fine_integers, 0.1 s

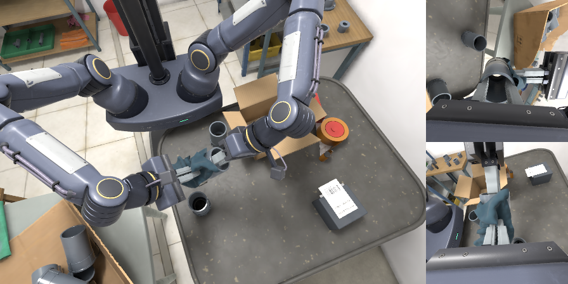R 461 77 327, -29 68 -67, 96 20 -20, 3. L 449 140 327, 0 -69 -72, 18 -71 68, 34. Base. Camera 630 118 867, -40 4 -91, 22 97 -5
46110,7673,32661,-15627,-17612,-4495,308,44916,14044,32682,23672,2152,-919,3421,0,0,0

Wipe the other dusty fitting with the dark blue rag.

45931,7423,32092,-15914,-17623,-4782,0,45033,13873,32990,22800,6568,-2788,5177,-1,-3,1
